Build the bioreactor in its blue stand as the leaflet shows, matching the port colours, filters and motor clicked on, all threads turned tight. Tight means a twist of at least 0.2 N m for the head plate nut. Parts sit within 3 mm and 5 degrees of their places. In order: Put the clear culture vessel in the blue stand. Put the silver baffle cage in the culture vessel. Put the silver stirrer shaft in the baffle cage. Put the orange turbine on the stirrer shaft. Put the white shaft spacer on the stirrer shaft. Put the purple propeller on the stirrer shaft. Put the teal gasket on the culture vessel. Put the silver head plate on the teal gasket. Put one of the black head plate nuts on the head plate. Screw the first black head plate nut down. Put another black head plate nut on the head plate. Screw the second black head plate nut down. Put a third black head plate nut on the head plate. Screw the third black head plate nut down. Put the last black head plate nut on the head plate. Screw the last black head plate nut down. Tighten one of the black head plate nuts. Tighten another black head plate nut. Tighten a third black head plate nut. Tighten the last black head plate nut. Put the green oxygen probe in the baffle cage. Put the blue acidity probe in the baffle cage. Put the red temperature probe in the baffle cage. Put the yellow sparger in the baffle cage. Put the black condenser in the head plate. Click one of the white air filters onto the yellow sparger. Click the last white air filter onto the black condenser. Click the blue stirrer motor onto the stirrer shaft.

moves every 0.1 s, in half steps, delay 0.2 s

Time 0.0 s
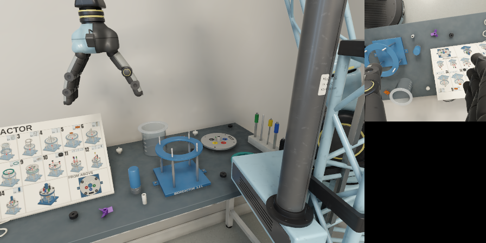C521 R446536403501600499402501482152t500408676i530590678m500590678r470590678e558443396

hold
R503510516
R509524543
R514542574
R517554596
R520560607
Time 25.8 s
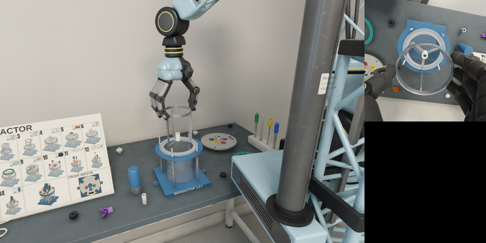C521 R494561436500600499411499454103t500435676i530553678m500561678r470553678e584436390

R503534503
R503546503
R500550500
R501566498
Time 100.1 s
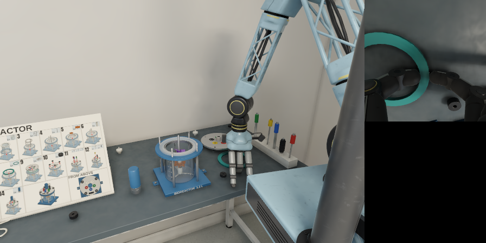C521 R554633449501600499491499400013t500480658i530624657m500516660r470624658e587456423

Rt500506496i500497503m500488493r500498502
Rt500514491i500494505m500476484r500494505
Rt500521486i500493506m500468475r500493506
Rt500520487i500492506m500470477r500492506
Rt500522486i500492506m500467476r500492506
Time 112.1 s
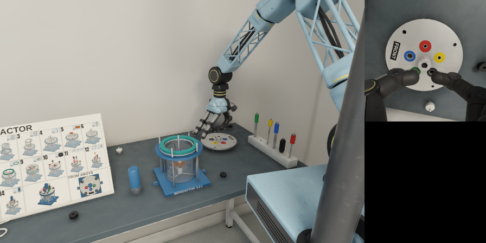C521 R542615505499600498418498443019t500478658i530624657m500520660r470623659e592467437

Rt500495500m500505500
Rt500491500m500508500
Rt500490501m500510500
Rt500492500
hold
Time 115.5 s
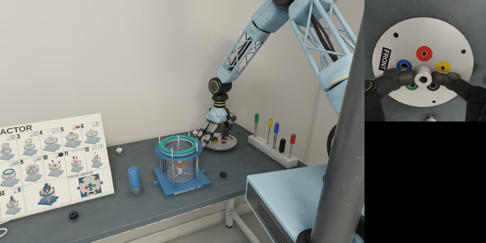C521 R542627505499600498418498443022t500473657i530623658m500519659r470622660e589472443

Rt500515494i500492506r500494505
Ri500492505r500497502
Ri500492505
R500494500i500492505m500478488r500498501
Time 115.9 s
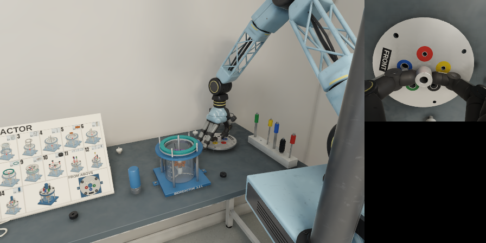C521 R542627505499600498418498443021t500475657i530613665m500519659r470610669e589473443

R500468500i500493504r500497502
R500436500t500514493i500493504r500497502
R501398498i500493504r500496502
R497376495500504500500r500498501
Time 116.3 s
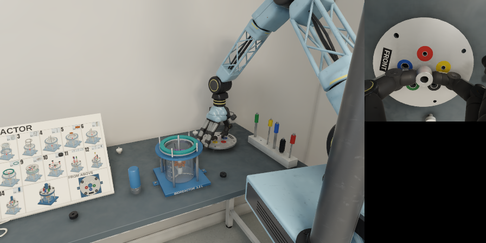C521 R542624505499600498418498443021t500475658i530604671m500519660r470607671e590472442

R484374478498514499500i500495503
R470384457498528499500i500495503r500497501
R451406431500542500500
R441424417500552500500
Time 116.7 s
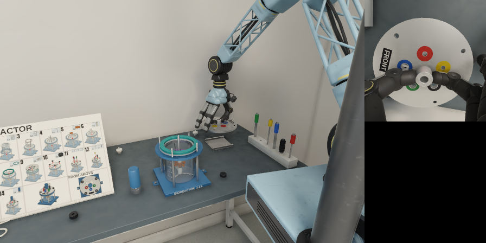C521 R540601502499600498414498448020t500475658i530598675m500519660r470604672e593461430

R434444407498558499500r500495502
R432456404498560499500
R430464399498562499500r500495502
R430464399500562500500
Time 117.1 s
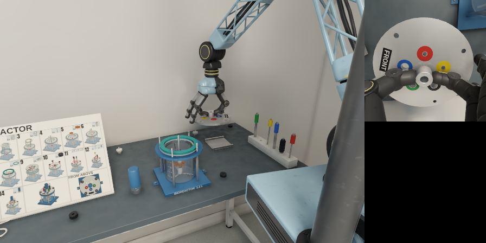C521 R528587485498600499401498483020t500475658i530595676m500519660r470599674e587451413

R430466399500564500500
R430466399500564500500
R430468399497564501500
R428468399497562501500
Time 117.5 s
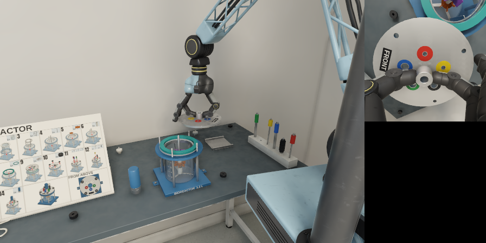C521 R514580465499600500404499528020t500475658i530595676m500519660r470596676e582445399

R431474402498562499500
R434484405498560499500
R451508431500544500500
R473530462499526502500
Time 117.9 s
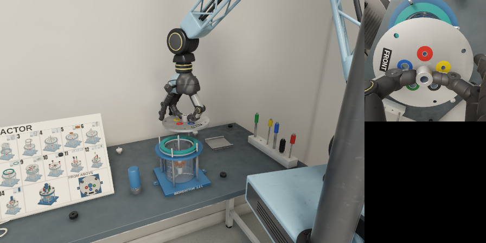C521 R499575444500600500426500567020t500475658i530595676m500519660r470596676e578442387

R490530486
hold
hold
R503496499
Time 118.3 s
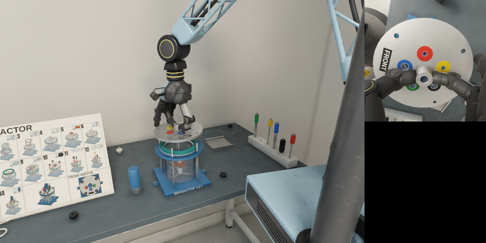C521 R494580437500600500438500578020t500475658i530595676m500519660r470595676e574443386

R502500501
R502508501503500499500
R504518501
R503526499503500499500
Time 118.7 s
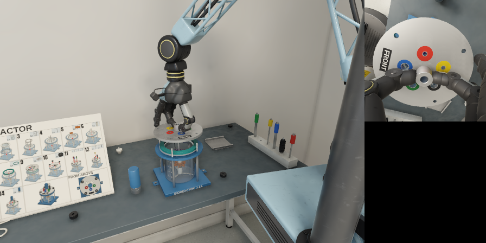C521 R494580437499600500438499578020t500475658i530595676m500519660r470595676e574443386

R503526499
R501522498
R500518500
R500516500
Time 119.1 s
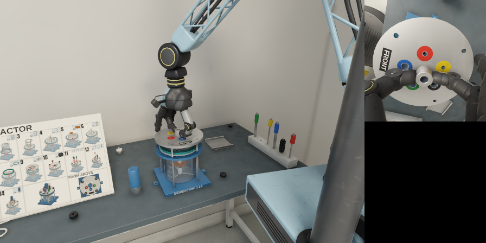C521 R495586437500600502438499578020t500475658i530595676m500519660r470595676e572444388

R500516500
R500516500
R502514501
R502508501
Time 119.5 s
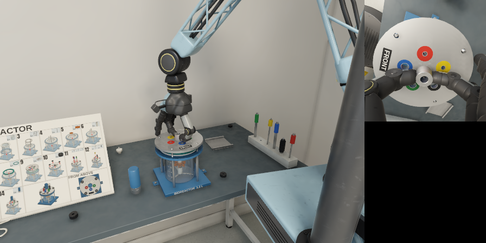C521 R494590437500600502438499578020t500475658i530595676m500519660r470595676e569445390

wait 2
R500502500t500508496m500487494
Rt500501500m500498500
Rt500499500m500500501
Rm500501500
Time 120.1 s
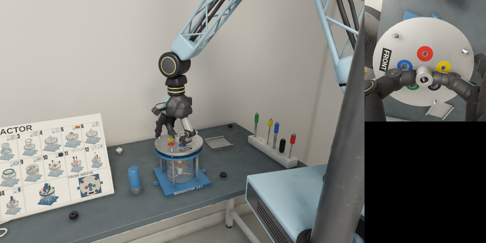C521 R494592437500600502438499578022t500474658i530595676m500520660r470595676e568446391

Rt500499500
Rt500499500m500500499
Rt500495500m500503500
Rt500491501i500515492m500510500r500514493
Rt500491500i500517491m500512500r500520488
Rt500496500i500521487m500507500r500520488
Rt500500499i500516489m500502500r500516489
